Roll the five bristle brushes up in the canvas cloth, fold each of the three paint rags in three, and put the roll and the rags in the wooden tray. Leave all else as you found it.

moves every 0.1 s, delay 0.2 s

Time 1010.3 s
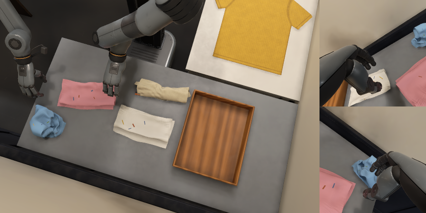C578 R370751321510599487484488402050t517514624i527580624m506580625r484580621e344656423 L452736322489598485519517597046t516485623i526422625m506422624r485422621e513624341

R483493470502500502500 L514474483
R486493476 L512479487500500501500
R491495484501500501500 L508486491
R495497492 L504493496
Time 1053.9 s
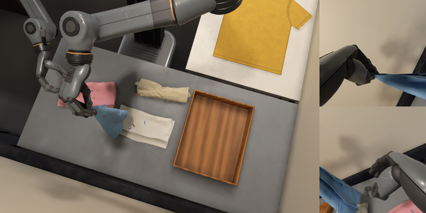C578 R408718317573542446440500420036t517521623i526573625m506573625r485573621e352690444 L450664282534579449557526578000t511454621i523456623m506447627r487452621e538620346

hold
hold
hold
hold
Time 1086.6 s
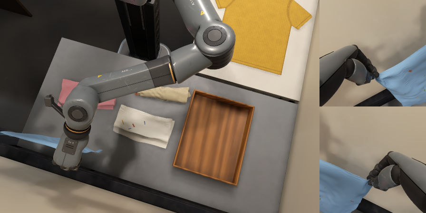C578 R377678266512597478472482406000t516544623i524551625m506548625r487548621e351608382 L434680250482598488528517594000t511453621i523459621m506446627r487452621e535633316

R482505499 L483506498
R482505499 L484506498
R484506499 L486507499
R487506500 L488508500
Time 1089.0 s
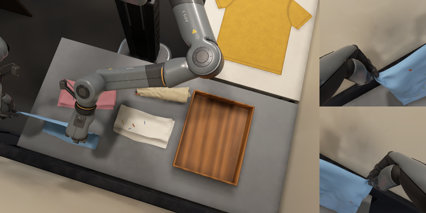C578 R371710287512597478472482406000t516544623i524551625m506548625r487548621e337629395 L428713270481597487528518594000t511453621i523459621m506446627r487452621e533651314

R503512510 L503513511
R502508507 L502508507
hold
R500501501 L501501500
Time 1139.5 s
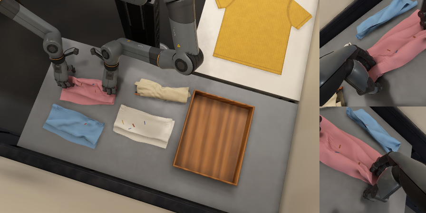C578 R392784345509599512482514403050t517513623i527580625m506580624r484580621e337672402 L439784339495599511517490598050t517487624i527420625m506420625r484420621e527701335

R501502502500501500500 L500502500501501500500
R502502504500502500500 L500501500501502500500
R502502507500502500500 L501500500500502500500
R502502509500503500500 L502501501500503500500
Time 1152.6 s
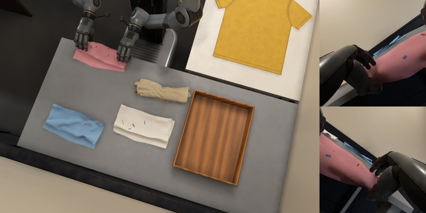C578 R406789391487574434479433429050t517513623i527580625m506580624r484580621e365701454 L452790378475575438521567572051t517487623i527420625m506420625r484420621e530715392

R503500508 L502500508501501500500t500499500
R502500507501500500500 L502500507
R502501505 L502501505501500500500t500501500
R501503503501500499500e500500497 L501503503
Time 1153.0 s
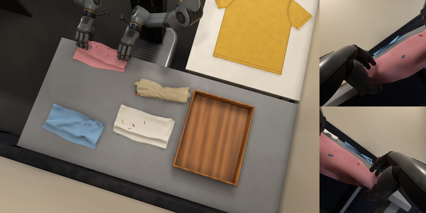C578 R407789393487574435479433428050t517513623i527580625m506580624r484580621e365701455 L453790380475575438521566572049t517486624i527420625m506420625r484420621e531715393

R501504502 L501503502501500500500
R500503500501500500500 L500503501502500499500
R500502500 L500502500
R499500498502500500500 L500501498501500500500
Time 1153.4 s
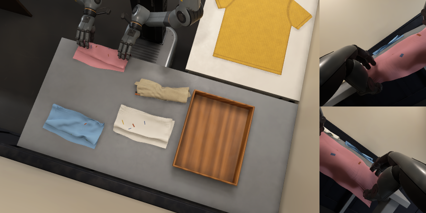C578 R407790395488575435479434428050t517513623i527580625m506580624r484580621e365702455 L453791382475576440522565573050t517487624i527420625m506420625r484420621e531716394

R499500496502500499500 L499500496502500500500
R498499494502500499500 L498499494502500499500
R498499493503500499500 L498499492503500499500m500500499
R498499492503500499500 L498500492503500499500
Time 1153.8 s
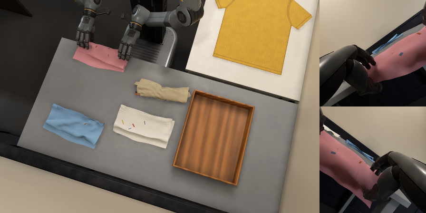C578 R407791395488577437479436426050t517513623i527580625m506580624r484580621e365701454 L453791381475577441522564574050t517487623i527420625m506420625r484420621e531715393

R498499493503500499500 L498499493503500499500
R497498493504500499500 L498498493505500499500
R498498494506500498500 L498498494507500498500e503494489
R499497494509500497500 L498497495508500497500m500499501
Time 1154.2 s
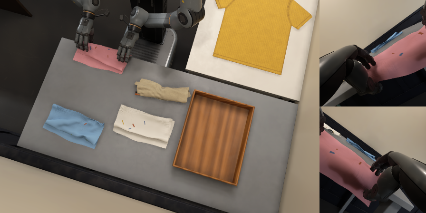C578 R406791392489579440478439424050t517513623i527580625m506580624r484580621e363699453 L452791378476580444523560576050t517487624i527420625m506420624r484420621e532714391

R498496495511500497500 L498496495510500497500
R498496496511500497500 L499496495512500497500
R499496496511501497500 L500496496512500496500
R499496496511501497500 L499496496510499497500
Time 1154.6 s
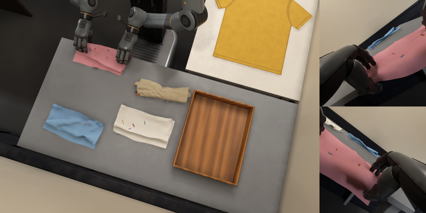C578 R406789390492587451476451416050t517513623i527580625m506580624r484580621e359694452 L451790376480587455525549584050t517487624i527420625m506419625r484420621e535711386

R499497497509500497500 L499498497508500498500m500501500
L499499498505500498500
Rm500499501 Lt500499500
R500500500 L500500500500500500500
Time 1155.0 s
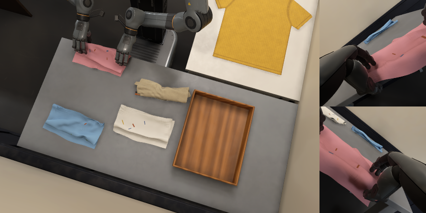C578 R405788389495593464474464410050t517513623i527580625m506580624r484580621e355689452 L451789375483593468526535590051t517487624i527420625m506419625r484420621e538708382

hold
hold
R500499500504500498500e497494496
R499497499508500497500m500500499 Lt501499500
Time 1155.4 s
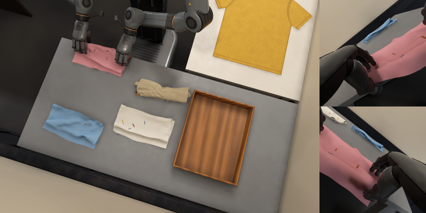C578 R405788389496594466474467410050t517513623i527580625m506580625r484580621e355689452 L451788375484594471527533591051t517487624i527420625m506420625r484420621e539708382

R498496498511500497500
R498495498513500496500
R498494497514501496500 Lt500498500
R499495497514501496500
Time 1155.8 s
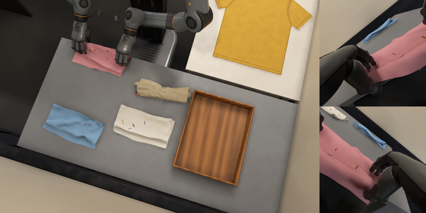C578 R405787389499597476473477407050t517513623i527580625m506580624r484580621e353685450 L451789375484594471527533591051t517487624i527420625m506420625r484420621e539708382

R499495497513500496500
R499495497513500496500e495485487
R499496497514500496500
R499496496514500496500
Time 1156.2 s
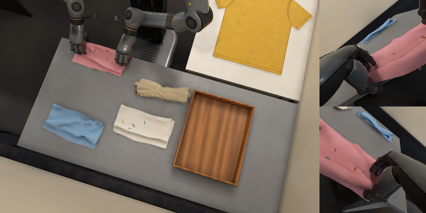C578 R405785388506600497472498404050t517513623i527580625m506580624r484580621e350679448 L451789375484594471527533591050t517487624i527420625m506420625r484420621e539708382

R500496497511500496500
R499497498509501497500
R500498499
R500499499502500500500
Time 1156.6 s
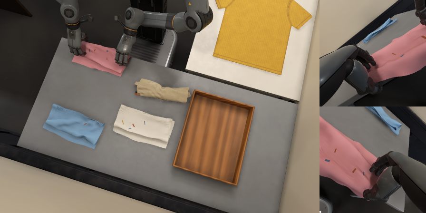C578 R405783388512598516472519406050t517513623i527580625m506580624r484580621e348673442 L451789375484594471527533591050t517487624i527420625m506420625r484420621e539708382

hold
hold
hold
hold
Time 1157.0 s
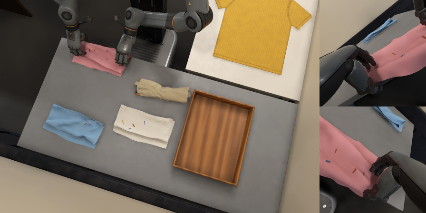C578 R405783388513597521472524407050t517513623i527580625m506580624r484580621e348672440 L451788375484594471527533591050t517487624i527420625m506420625r484420621e539708382

R499500499t500503500i500498500m500498500r500498500
R499500498501500500500t500508500i499492499m500493500r501492500
R499500497502500499500t500508501i499491500m500492501r501492500
R499501497502500499500t500507500i500497500m500499500
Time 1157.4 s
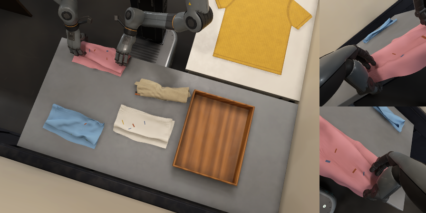C578 R405783388513597521472524407049t517514623i527580625m506579624r484580621e348672440 L451788375484594471527533591050t517487624i527420625m506420625r484420621e539708382

R499501497502500500500t500499500i500499500m500499500r500499500 Lm500501500
R500500497502500500500t500504500i500496500m500495500r500496500
R500500497502500499500m500495500
R500500496502500499500m500495500
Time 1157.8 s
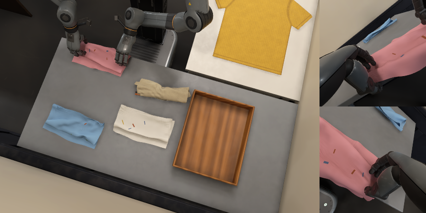C578 R404783387513596524472527408036t517521624i526573625m506574625r485572621e349671439 L451788375484594471527533591050t517487624i527420625m506420625r484420621e539708382

R499500496502500499500t501508498i500496499m500497499r501494500 Lt499498500
R499500497t501516496i499491498m500495499r501494500
R500501499498500501500t500499500i500501500m500500501r500501500
R500501500494500502500i500503501m500501501 Lt500498500
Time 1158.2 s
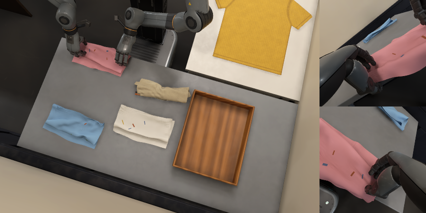C578 R404783385514595527473530408027t517525624i525568625m506569625r485568621e349671437 L451788375484594471527533591050t517487624i527420625m506420625r484420621e539708382

R500502502490500503500t499492502
R500502503488500504500e501511514
R501502504487500504500
R502503504487500504500
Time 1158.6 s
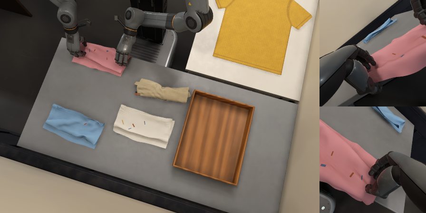C578 R404783385512597519472522406025t517526623i525568625m506568625r486568621e349673440 L451788375484594471527533591050t516487624i527420625m506420625r484420621e539708382

R501503503489500503500
R501502502491499502500
R500501501495499502500
hold
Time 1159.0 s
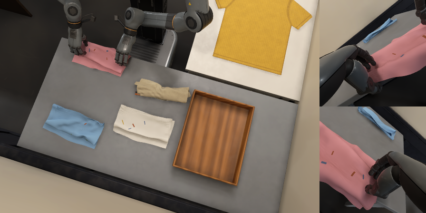C578 R404784386507600501471502404026t517526624i525568625m506568625r485568621e350678446 L451788375484594471527533591050t517486624i527420625m506420625r484420621e539708382

hold
hold
R500500500
Lt501499500
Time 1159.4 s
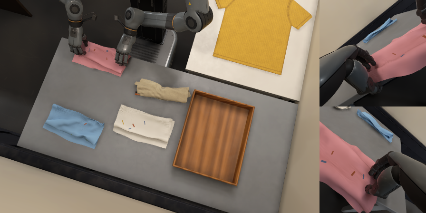C578 R404785386505600496472498404026t517526624i525568625m506568625r485568621e350679447 L451788375484594471527533591050t517486624i527420625m506420625r484420621e539708382

hold
R500501500
hold
R501502500499500500500
hold
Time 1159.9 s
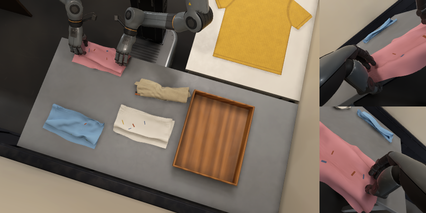C578 R404785386505600496472498404026t517526624i525568625m506568625r485568621e350679447 L451788375484594471527533591050t517487624i527420625m506420625r484420621e539708382

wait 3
Rm500501499 Lt500498500
Rt500503500i500497500m500497500r500497500
Rt500505500i500495500m500495500r500495500
R500501499499500500500i499495500r500495500
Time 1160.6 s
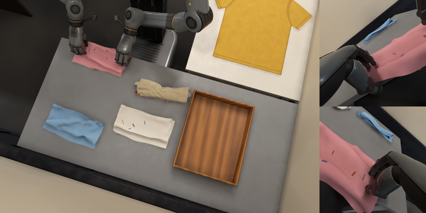C578 R404785386505600495472497404026t516526624i525568625m506568624r486568621e350680447 L451788375484594471527533591050t517487624i527420625m506420625r484420621e539708382

R499501498t500505500i499494500m500494500r500495500
R499501497t500505500i499494500m500495500r500495500
R499501497499501501500t500505500i499494500m500494500r500495500
R499501497t500506500i499494500m500494500r500495500
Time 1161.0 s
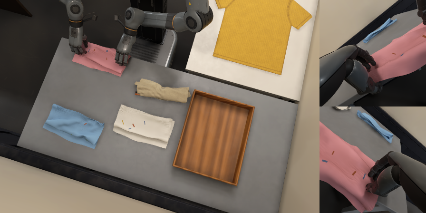C578 R404785385505600495472496404015t516530624i525561625m506562625r486562621e350680447 L451788375484594471527533591050t517486624i527420625m506420625r484420621e539708382

R499501497498500500500t500506500i499494500m500494500r500495500
R498501496t501507499i499493499m500494499r500495500
R498501497498500501500t501508499i499493499m500494499r500495500e501501497
R499502497498500501500t501503499i499494499m500494500r500494500
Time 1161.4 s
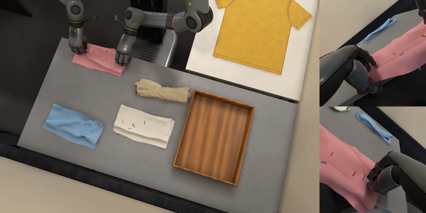C578 R404785384505600492472494404005t516534625i524555625m506555625r487556621e351680447 L451788375484594471527533591050t517486624i527420625m506420625r484420621e539708382

R499502498498500501500m500495500r500494500 Lt499499499
R499502498t501510498i500495499m500498499
Rt502521493i499491496m500497497
Rt503530489i499486494m500494496 Lt500499500
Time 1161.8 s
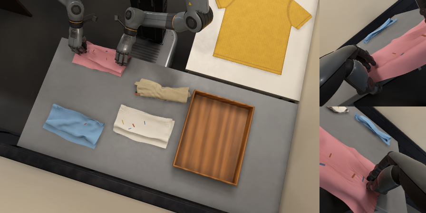C578 R404785383503599490472491404000t517534625i524550625m506550625r487550621e351681447 L451788375484594471527533591050t517486624i527420625m506420625r484420621e539708382

Rt504531487i499484493m500492496
hold
hold
hold
R499500500 Lt501499501
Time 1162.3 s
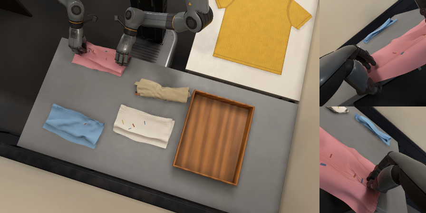C578 R404785383503599490472491405000t517537624i524548624m506550624r487548621e351681447 L451788375484594471527533591050t516486623i527420625m506420625r484420621e539708382

R499499499
R499497498
R499495498
R499495497
R499496495
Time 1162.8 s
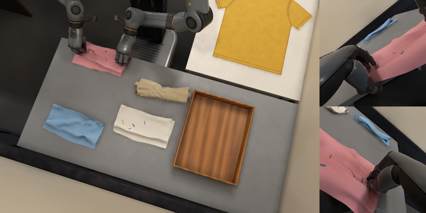C578 R403784382503599490472491404000t517537624i524548624m506550624r487548621e351680447 L451788375484594471527533591050t517487624i527420625m506420625r484420621e539708382

R498497494
R498498493
R498498493
R498498493
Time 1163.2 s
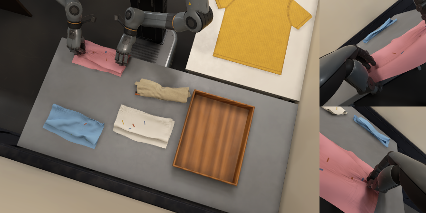C578 R403782380503599490472491404000t517537624i524548624m506550624r487548621e350679446 L451788375484594471527533591050t517487624i527420625m506420625r484420621e539708382

R498498494 Lt500499499
R498499495
hold
hold
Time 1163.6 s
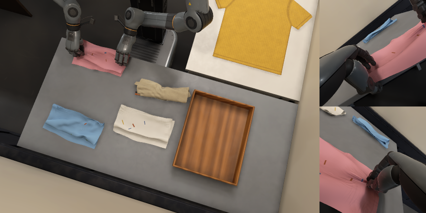C578 R402781378503599490472491404000t517537624i524548624m506550624r487548621e350679445 L451788375484594471527533591050t517487624i527420625m506420625r484420621e539708382

hold
R500499498
R499499496
R499500495 Lt500498500
R498500494
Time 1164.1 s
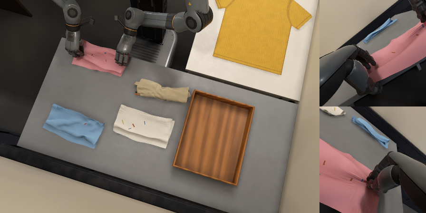C578 R402781377503599490472491404000t517537624i524548624m506550624r487548621e350679445 L451788375484594471527533591050t517487623i527420625m506420625r484420621e539708382

R498500494e500499495
R498500494e500498494
R499501495 Lt500499501
R499503496 Lm500501501
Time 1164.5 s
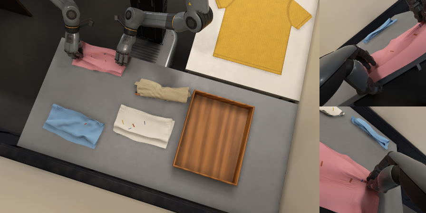C578 R401781375503599490472491404000t517537624i524548624m506550624r487548621e350678444 L451788375484594471527533591050t517486623i527420625m506420625r484420621e539708382

R499505498
R499506499
R500505500
R500504500
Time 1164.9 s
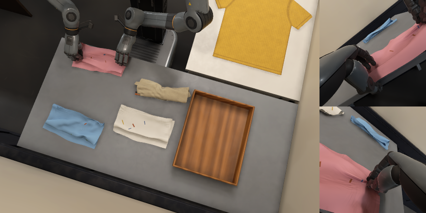C578 R400782373503599490472491404000t517537624i524548624m506550624r487548621e351679442 L451788375484594471527533591050t517487624i527420625m506420625r484420621e539708382

Lm500500499
R500501499 Lt500498499
hold
hold
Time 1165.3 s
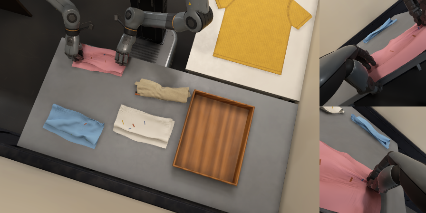C578 R400784373503599490472491404000t517537624i524548624m506550624r487548621e351680442 L451788375484594471527533591050t517487624i527420625m506420625r484420621e539708382

hold
R500501500m500493496
R500502500t502520492i499493497m500499498r500505500
R500503499t501502498i501508501m500510500r499515501
R499503498t500490499i502517501m500516500r498517500
R499502497t501488499i502520501m500515500r499512500 Lt500499500
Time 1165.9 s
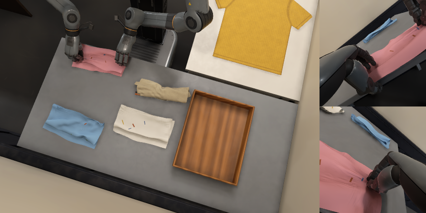C578 R400784372503599490472491404000t517537624i524549624m506550624r487549621e351680442 L451789375484594471527533591050t517486623i527420625m506420624r484420621e539708382

R499501497501500500500t501487500i502519499m500510500r499508499
R499500497i501508499
R499500497501500499500t500495501
R499500497i500498500
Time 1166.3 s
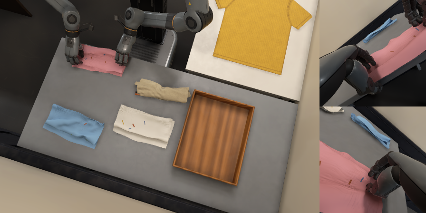C578 R400785371503599490472492404022t517528623i525567625m506566624r486565621e352681441 L451789375484594471527533591050t517486623i527420625m506420624r484420621e539708382

R499500498
R499500498
R499501497 Lt500499501m500500501
Rt500501500
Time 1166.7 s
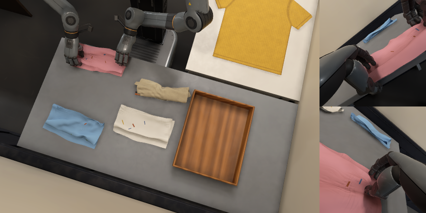C578 R400785370504600491472493404029t517523624i525569625m506568624r486568621e352680441 L451788375484594471527533591050t517486623i527420625m506420624r484420621e539708382

R500500498501500500500t500502500
Rt500503500
R500501499
Rt500502500
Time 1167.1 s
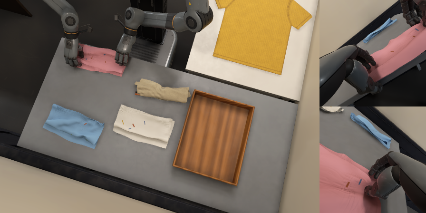C578 R400785370504600492472493404029t517523624i525568625m506568624r486568621e352680440 L451788375484594471527533591050t517487624i527420625m506420625r484420621e539708382

Rt500502500 Lt500499499
R500500500t500499500i500503500m500503501r500503500 Lm500500499
R500497500t500492500i501508500m500508501r499509500
R500494500502500500500t500487499i501511500m500511500r499512500
R500491499503500499500 Lt500498500
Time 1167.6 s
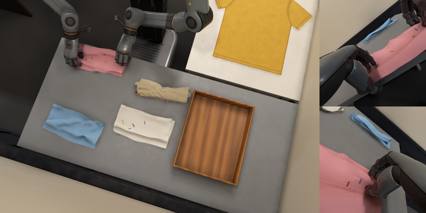C578 R400785369504600492472494404027t517525624i526569625m506569624r485569621e352680440 L451788375484594471527533591050t517487624i527420625m506420625r484420621e539708382

R500489500503500499500t500495500
R502491506503500499500
R504494513e497493502 Lm500501501
R506497519e497496506
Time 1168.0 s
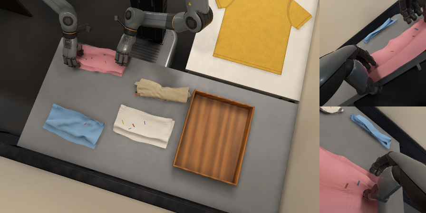C578 R400782369505600495472497404049t517513623i526579625m506579624r484580621e350677440 L451789375484594471527533591050t517487623i527420625m506420624r484420621e539708382

R508499524e498499510
R508500526
R508500525
R506502521499500500500
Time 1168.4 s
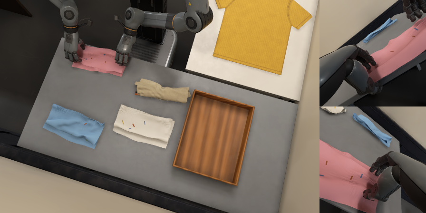C578 R402780377505600497472499404050t517513624i527580625m506580624r484580621e349675443 L451788375484594471527533591050t517487623i527420625m506420625r484420621e539708382

R505505517497500501500
R503509511494500502500
R502511506492500503500
R501510503491500503500 Lm500500499
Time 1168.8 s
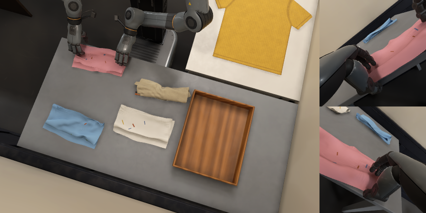C578 R405780387505600495472496404050t517513624i527580625m506580624r484580621e349677448 L451788375484594471527533591050t517486623i527420625m506420625r484420621e539708382

R501510502490500503500e506513502
R501510502490500503500e507514501 L500501499
R501509503490500503500e507514502
R500507502491499503500 Lt501499500
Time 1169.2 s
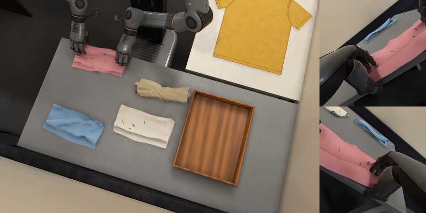C578 R405785388500598481472482406050t517513624i527580625m506580624r484580621e352683450 L451788375484594471527533591050t517486623i527420625m506420624r484420621e539708382

R500506501492499502500
Lm500500501
R500501500
R500501500
